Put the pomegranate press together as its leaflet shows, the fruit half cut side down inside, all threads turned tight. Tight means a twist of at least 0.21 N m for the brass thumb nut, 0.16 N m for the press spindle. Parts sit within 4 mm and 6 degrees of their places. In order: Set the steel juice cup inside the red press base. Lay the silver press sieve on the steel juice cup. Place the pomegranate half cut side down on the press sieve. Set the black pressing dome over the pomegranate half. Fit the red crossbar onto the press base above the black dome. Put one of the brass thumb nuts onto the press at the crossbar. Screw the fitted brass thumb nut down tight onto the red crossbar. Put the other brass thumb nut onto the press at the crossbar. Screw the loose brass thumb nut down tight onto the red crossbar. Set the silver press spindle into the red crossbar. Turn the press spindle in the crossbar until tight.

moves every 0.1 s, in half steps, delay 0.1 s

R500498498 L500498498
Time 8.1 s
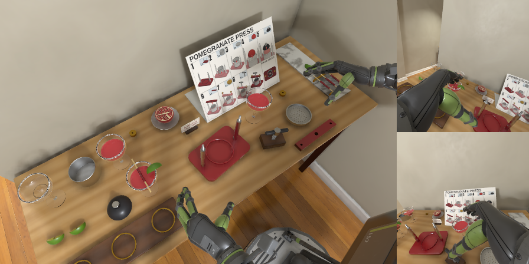C560 R583649379427564478457481588096t515488623i521606624m504606625r487607622l472604602e682678352 L498648289505557582595522479096t515512623i521394624m504394625r487393622l472396602e493681197

R500492498 L500494498
R502478498e500482500 L500480498e500482500
R502462498e500464500 L502462498e500464500
R500450498e500452502 L502448498e498452502
R500448498e501448504 L500448498e497452505
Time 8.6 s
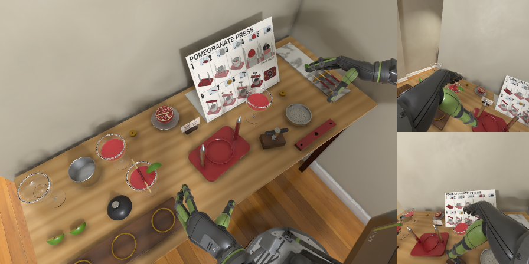C560 R583644379427564478457481588096t515488623i521606624m504606625r487607622l472604602e682674352 L498642289505557582595522479096t515512623i521394624m504394625r487393622l472396602e492676197

R500452498e500454502 L500454498e498456502
R500458498e500462500 L502460498e502462498
R501468496e497472494 L501470496e507468491
L499484496e505484491
Le501496496
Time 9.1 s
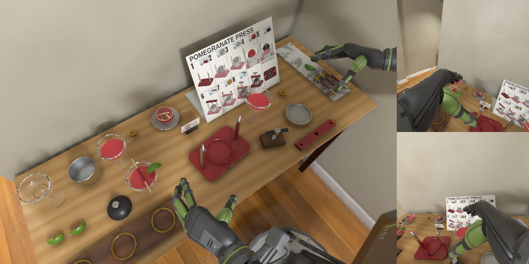C560 R583633380427564478457481588096t515488623i521606624m504606625r487607622l472604602e682662352 L497631289505557582595522479096t515512623i521394624m504394625r487393622l472396602e492665197

L502500498
R502494498
hold
hold
Lr500502500
Li501500500m501500500r500520501l501508504
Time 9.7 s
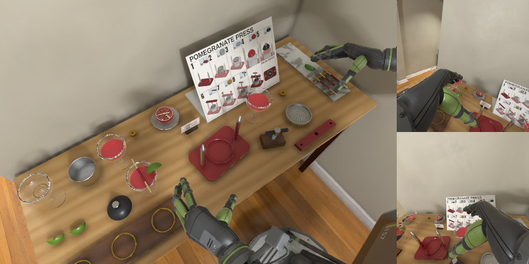C560 R583633380427564478457481588096t515488623i521606624m504606625r487607622l472604602e682662352 L497632289505557582595522479096t515512623i521394624m504394625r487393622l472396602e493664197

Li502500500r501551487l503537506
Li502500500m502500500r502562458l507561486
Lr502542447l506553460
Lr502515462l505527456
Lr501502486l501504474
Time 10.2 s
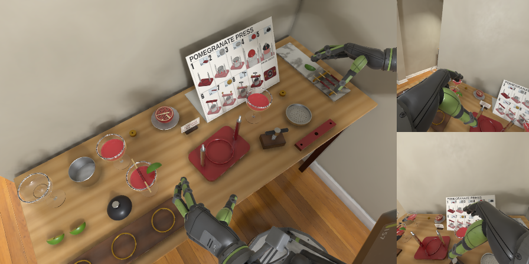C560 R583633379427564478457481588096t515488623i521606624m504606625r487607622l472604602e682662352 L497631289505557582595522479096t515512623i523394624m506394625r489460576l479461579e493664197

Lr500500498l500500491
Lr500500498
Rr500499500 Lr500500498l500500498
Ri501500500m501500500r500480501l501492504 Lr500500498l500500498
Ri502500500m502500500r501448487l503463506 Lr500500498
Ri502500500r502437457l507439486 Ll500500498
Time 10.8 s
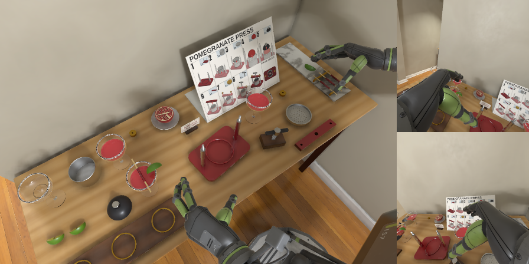C560 R583633380427564478457481588096t515488623i521606624m504606625r487602622l472603603e682662352 L497631289505557582595522479096t515512623i523394624m506394625r490460568l479461562e493664197

Rr502458447l506447460
Rr502486461l505473456
Rr501499487l501496474
Rr500500498l500500491
Rr500500498 L499500496t500495501i501507501m500506500
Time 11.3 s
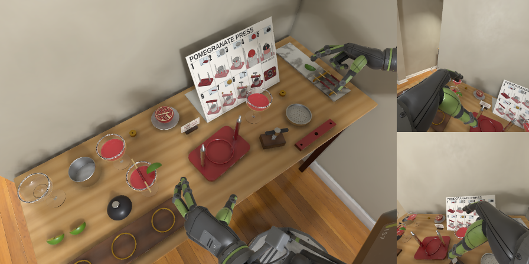C560 R583633380427564478457481588096t515488623i523606624m506606625r490540569l479538565e682662352 L497631289505557582595522479096t515512623i523394624m506394625r490460566l478461560e493664197

Rr500501497l500500498 L488508490492498503500t500488501i501515501m500512500
Rr500500498l500500498 L475518481484496504500t500488501i500514501m500512500
Rr500500498 L464528475479494507500t500487500i500511500m500512500
Rr500500499l500500498 L458536472475494510500t500488500i500511500m500512500
L453540468471492510500t500487500i500511500m500512500
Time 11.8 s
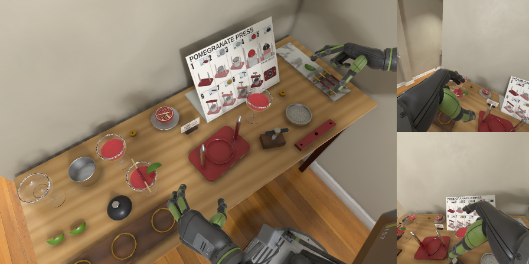C560 R583633380427564478457481588096t515488623i523606624m506606625r490540567l479539561e682662352 L492636286501565576595523479075t515499624i524410626m506407625r490460566l478461560e493663192

L451542469469492508500t500487500i500511500m500512500
L451540469469492508500t500489500i500512500m500512500
L451542469469492510500t500490500i500505500m500512500
L449542469467492511500t500492500i500506500m500505500
L449544467467492511500t500498500m500504500
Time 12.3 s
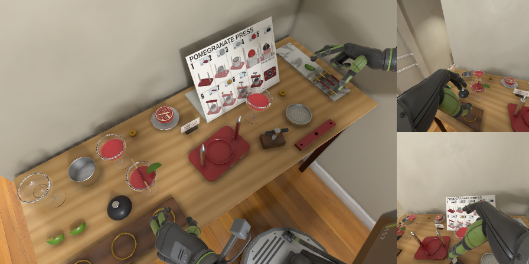C560 R583633379427564478457481588096t515488623i523606624m506606625r490540566l478539560e682662352 L478648278490583554594525479038t515481624i524427626m506427625r490460566l478461560e494658184

L449544467471492510500i500501500m500501500
L447546467473494508500t500493499i499505499m500506499r500499499l500499499
L445548465477496505500t500498500i500501500m500501500r500499500
L442550464478496503500t500492499i500505499m500504499r500500499
L438552460482498501500t500502500i500498500m500498500r500500501l501500500
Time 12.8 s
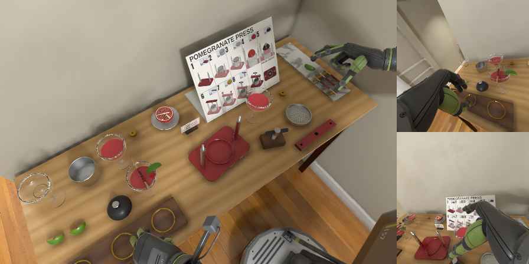C560 R583633380427564478457481588096t515488623i523606624m506606625r490540566l478539560e682662352 L463662268481594529594526477026t515474624i523432625m506433625r490460566l478461559e496656178

L436554461486498500500
L436554459486500498500e510484472
L436554459487500496500
L436554459488500498500
L440552460488500498500
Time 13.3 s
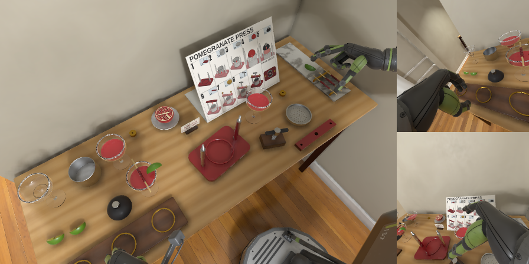C560 R583633379427564478457481588096t515488623i523606624m506606625r490540566l478539560e682662352 L445677257483597515594521474029t515475624i523431625m506431625r490460567l479461559e499653171

L447546465490500497500
L455540470492500497500r500500499
L469528478494500499500
L480516487496500501500
L493506493
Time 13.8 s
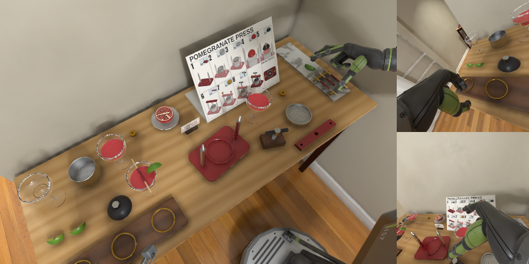C560 R583633379427564478457481588096t515488623i523606624m506606625r490540566l478539560e682662352 L432690248485599505595516472030t515476624i523430625m506431625r490460566l479461559e499654171

L499500496
hold
hold
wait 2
L504496499
L504494499
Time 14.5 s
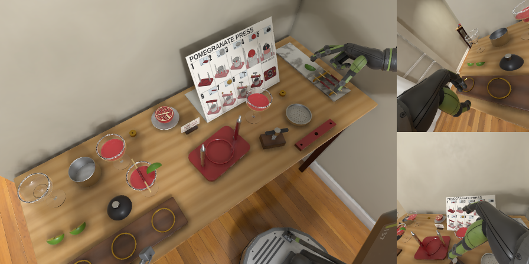C560 R583633379427564478457481588096t515488623i523606624m506606625r490540566l478539560e682662352 L430691248485599505595516472030t515476624i523430625m506431625r490460566l479461559e499654172

hold
hold
hold
B502503497
B506510487
B514521473
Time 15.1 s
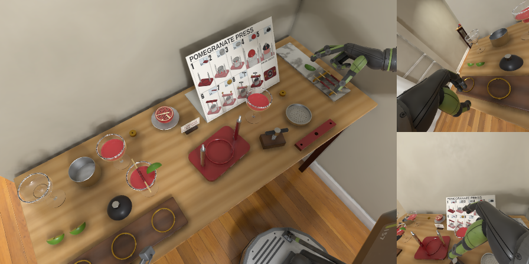C560 R583633379427564478457481588096t515488623i523606624m506606625r490540566l478539560e682662352 L430690248485599505595516471030t515476624i523430625m506431625r490460566l479461559e498654172

B521531460
R485498496 B527540449
B532546440
B536550435
B536551433
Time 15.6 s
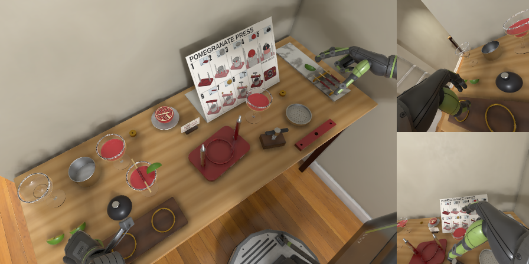C560 R584633377424564490472481594096t515488623i523606624m506606625r490540566l478539560e677661335 L412690272486599507589516457030t515476624i523430625m506431625r490460566l479461559e467654186

B535550435
B533546439
B529541446
B523533456
B516524469
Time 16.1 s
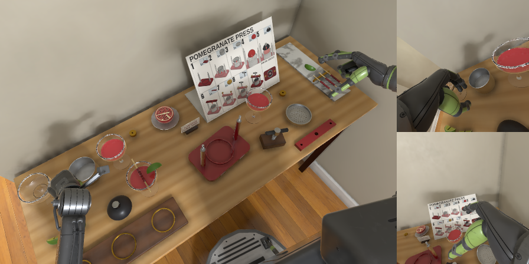C560 R583633376424565508495481598096t515488623i523606624m506606625r490540566l478539560e664662312 L391691314488599510576515437030t515476624i523430625m506431625r490460566l479461559e426654217

B509513483
hold
hold
hold
hold
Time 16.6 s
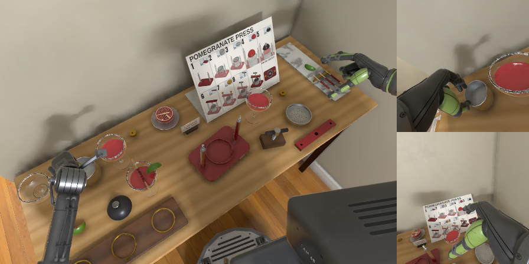C560 R584633375424564513501481598096t515488623i523606624m506606625r490540566l478539560e660663306 L389690325489599511572516433030t515476624i523430625m506431625r490460566l479461559e416654226

hold
hold
hold
hold
hold
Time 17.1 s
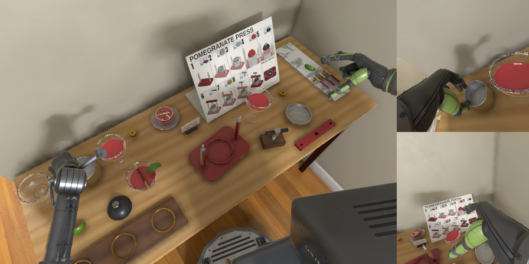C560 R584633375425564513500481598096t515488623i523606624m506606625r490540566l478539560e660662307 L389691325489599511572516433030t515476624i523430625m506431625r490460566l479461559e417654227

L504508497
L506522497
L505536495
L505542495
L503550495
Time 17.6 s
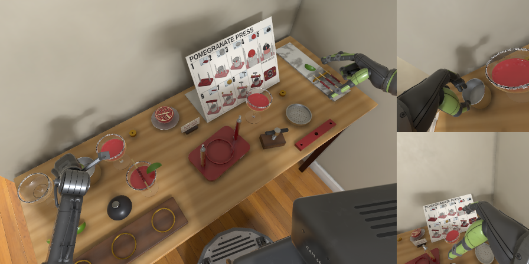C560 R584633375425564513500481598096t515488623i523606624m506606625r490540566l478539560e660662307 L390695325489599511572516433030t515476624i523430625m506431625r490460566l479461559e417656226

L502554498
L502554498
L502552498
L502544498
L500534498
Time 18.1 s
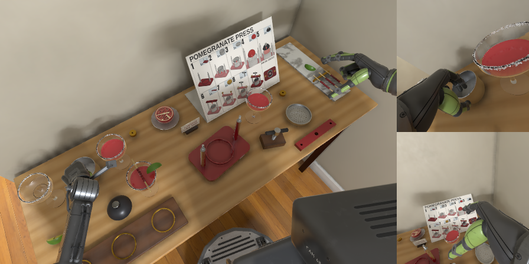C560 R584633375425564513500481598096t515488623i523606624m506606625r490540566l478539560e660662307 L390710325489599511572516433030t515476624i523430625m506431625r490460566l479461559e419661226

L502522498
L502510498
hold
L500498498
hold
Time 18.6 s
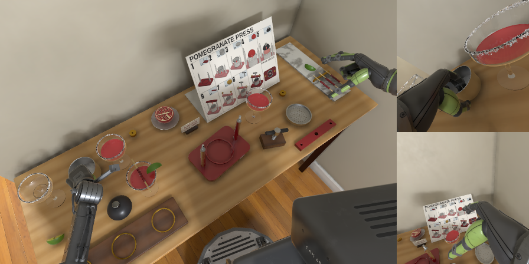C560 R584633375425564513500481598096t515488623i523606624m506606625r490540566l478539560e660662307 L390716325489599511572516433030t515476624i523430625m506431625r490460566l479461559e420664226

hold
Lt500496500i500504500m500504500
hold
Li500504500m500504500
Lt500497500i500504500m500504500
Lt500497500i500504500m500504500
Lt500497500i500504500m500504500
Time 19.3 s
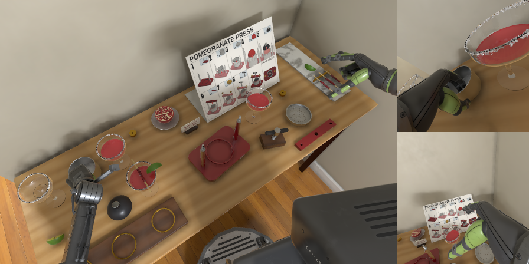C560 R584633375425564513500481598096t515488623i523606624m506606625r490540566l478539560e660662307 L390716325489599511572516433021t515472624i523435625m506436625r490460566l479461559e420664226

Lt500497500i500505500m500504500
Lt500497500i500505500m500504500
Lt500497500i500505500m500504500
Lt500497500i500505500m500505500
Lt500497500i500505500m500505500
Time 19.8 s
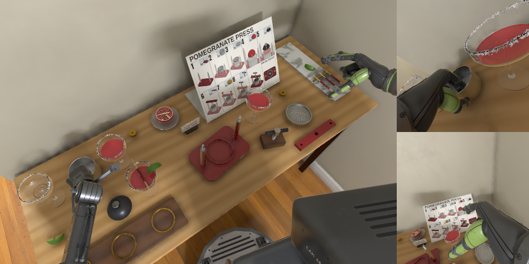C560 R584633375425564513500481598096t515488623i523606624m506606625r490540566l478539560e660662307 L390716325489599511572516433009t515467624i523442625m506442625r490460566l479461559e420664226

Lt499497500i500505500m500505500
Lt500498499i500502499m500501499
Lt501487495i498506497m500505496r500500498l500500499
Lt503474488i497512494m499511493r500500497l500500497
Lt504467483i496516492m499515491r500500497
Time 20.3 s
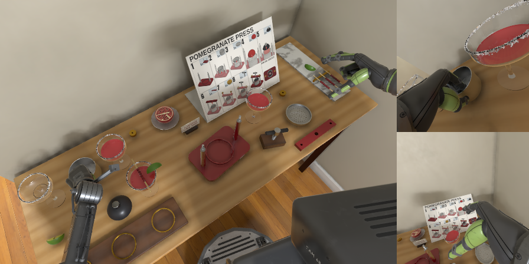C560 R584633375425564513500481598096t515488623i523606624m506606625r490540566l478539560e660662307 L390716325489599511572516433001t515463623i523447625m506447624r490460565l479461559e420664226

Lr500500497l501500497
Li495516492m499515492r500500497
Lt505467483r500500497l501499498
Lr500500497l500500498
Lt505469483i495516492m497516491l500500498
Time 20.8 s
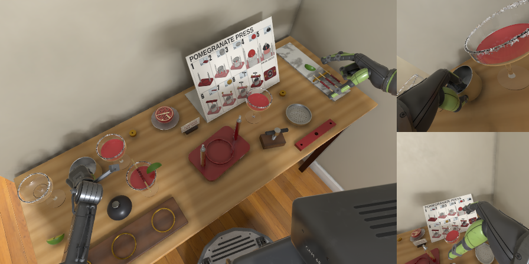C560 R584633375425564513500481598096t515488623i523606624m506606625r490540566l478539560e660662307 L390716325489599511572516433000t515460623i524449624m508447624r490460561l479460555e420664226

L500494498r500499497l500500498
L500490498
L502480500
L502466500500502500500m499516490r499499499l500499499
L502442498
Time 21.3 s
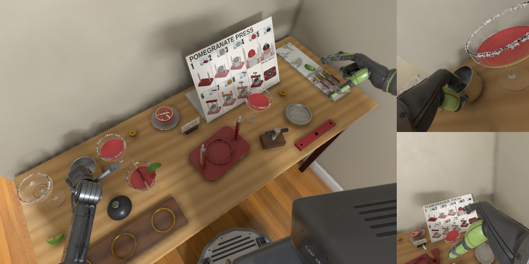C560 R584633375425564513500481598096t515488623i523606624m506606625r490540566l478539560e660662307 L390714325489599511572516433000t515460623i525449624m506447625r491459557l479460552e420663226

R502498498 L502422498500504500500
L502404500500508502500i494517491m498517489r500499499l500499499
L502392500500508502500
L506392499502508500500
L516400500502510500500
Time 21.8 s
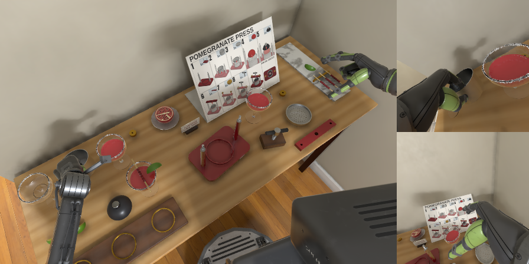C560 R584633375425564513500481598096t515488623i523606624m506606625r490540566l478539560e660662307 L390693325489599511569516429000t515459622i522447625m507447625r490458556l478458551e417654225

L537416505500510500500t505471484r500499500
L556434508500508500500
L581454513500506500500e497500525
L597470515500504500500e501512532
L605478517500504500500
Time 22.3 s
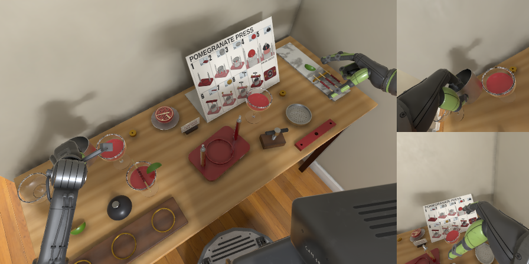C560 R584633375425564513500481598096t515488623i523606624m506606625r490540566l478539560e660662307 L402674327490599512563516424000t516459622i521447625m507447624r490457556l478458551e415651228

L607480517502506500500
L609482517502506500500
L609480517500506500500
L607480517500506500500
L607480517500506500500t504471485m498517489
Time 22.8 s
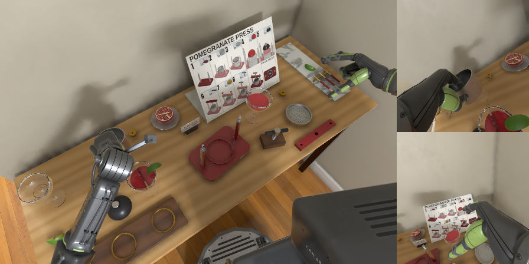C560 R584633375425564513500481598096t515488623i523606624m506606625r490540566l478539560e660662307 L431669332490599513559516421000t516459622i521447625m507447624r490457556l478458551e418658244

L609482517500506498500e529508591
L609480517500506498500e525482589
L607480515500508500500e520462582
L607480515500510500500e521450580
L607480515500510500500e528442581
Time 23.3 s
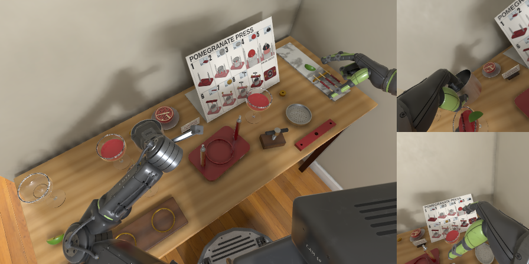C560 R584633376425564513501481598096t515488623i523606624m506606625r490540566l478539560e660662307 L460664337491599513554516418000t515459622i521447625m505447624r490457556l478458551e425656268

L607480515500510500500t503472485i498519490m500516490e536438580
L607480515500512500500e541432575
L607478515502512498500e553426571
L607478515502510498500t503471485i496518491e558422567
L605480513502510498500e563420558
